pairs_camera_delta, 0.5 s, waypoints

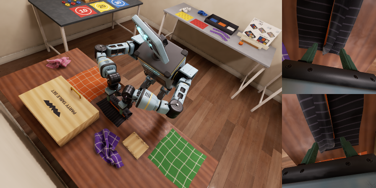R -218 25 1157, -19 62 76, -68 48 -56, 62. L -119 116 1106, -19 61 77, 67 -49 56, 62. Base. Camera 1005, 19 -62 -76

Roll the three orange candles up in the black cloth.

R: position x=-9 y=+19 z=+18 rotation rx=-0.1 ry=-0.1 rz=+0.0 | L: position x=-9 y=+20 z=+17 rotation rx=+0.0 ry=+0.0 rz=+0.0
